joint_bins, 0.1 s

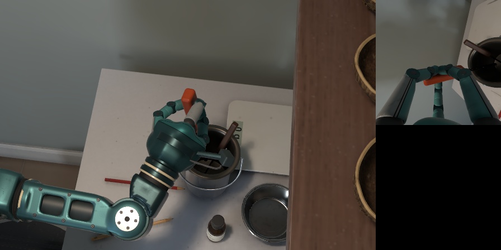R joints 94 14 78 106 -70 100, 279 -456 266, 89 -24 -39, -30 35 -89, 10, tips 0 -6 151, 6 3 149, -24 14 152. Torso joints 761. Camera -213 -483 1183, 44 4 -90, 12 -99 2

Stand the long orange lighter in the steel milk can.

130 136 105 133 121 117 25 128 128 128 128 128 128 128 128 128 128
